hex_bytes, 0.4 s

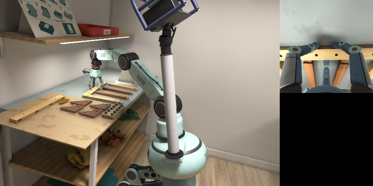R -284 518 1609, 0 100 0, 67 0 74, 47, tips 0 -31 145, 26 12 145, -30 18 146. Base. Camera 534, 4 31 95, 99 -12 0

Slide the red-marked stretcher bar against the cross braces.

7ED8117FF7FF80281BC588008008007F1823806800800800800800800
